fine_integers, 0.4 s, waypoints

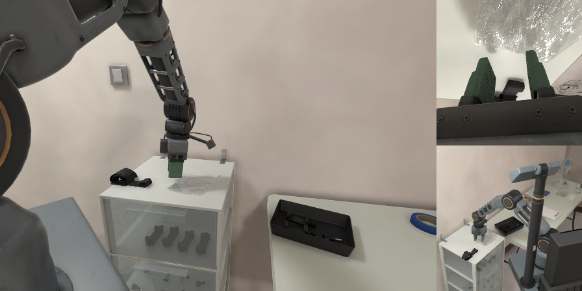R 459 317 165, -10 4 -99, -49 -87 2, 42. Camera 124 -217 429, 67 69 -28, 72 -69 2
45908,31725,16474,-30265,7929,1694,4168

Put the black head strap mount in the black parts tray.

45879,31756,20877,-30277,7937,1717,4168
